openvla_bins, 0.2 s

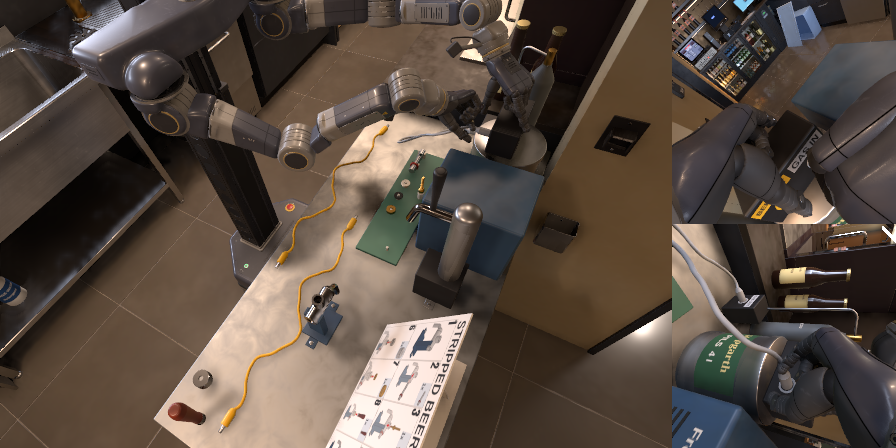R 323 -223 917, 67 64 39, 45 -76 46, 14, tips 15 26 124, 17 67 126, 7 44 74, -10 40 66, -22 39 60. L 391 -249 893, 15 67 73, -54 -56 63, 71, tips 15 9 124, 12 -111 121, 6 -43 74, -10 -40 66, -21 -39 60. Base. Camera 893, -9 -56 -83

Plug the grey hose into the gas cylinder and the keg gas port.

127 130 129 128 128 128 44 128 128 128 128 128 128 128 128 128 128 128 128 128 128 128 128 128 128 128 128 128 149 128 128 128 129 132 128 128 128 128 128 128 128 128 128 128 128 128 128
